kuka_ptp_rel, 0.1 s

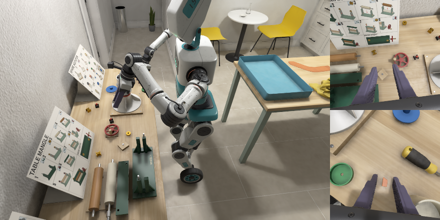R joints 74 83 -101 123 -115 45 17, 417 -315 808, 37 21 -91, 51 -86 1, 38. L joints 105 62 -75 115 -94 100 58, 480 300 1110, 44 6 -90, 13 -99 0, 38. Torso joints 350. Base. Camera 269 1071 1791, -4 -72 -69, -100 5 1

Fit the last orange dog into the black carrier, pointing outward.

R: PTP_REL {A1 0.01, A2 -0.03, A3 0.01, A4 -0.05, A5 0.04, A6 0.00, A7 -0.03}
R: GRIP(0.7)
